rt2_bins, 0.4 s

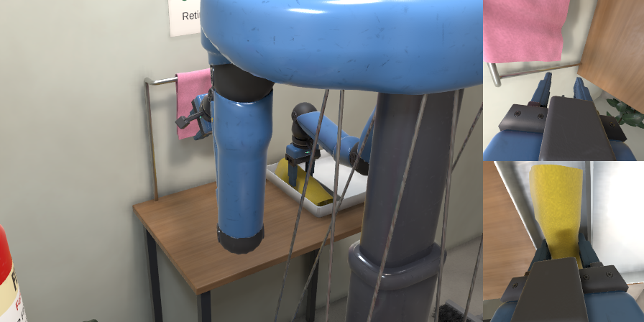R 541 -244 842, 0 0 -100, 3 -100 0, 53. L 525 116 1108, 77 0 -64, -64 -1 -77, 46. Base. Camera -696 639 1693, 78 -42 -46, -48 -88 0

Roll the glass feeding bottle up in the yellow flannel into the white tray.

0 128 128 124 128 128 128 64 128 128 128 128 128 128 131 128 128 128
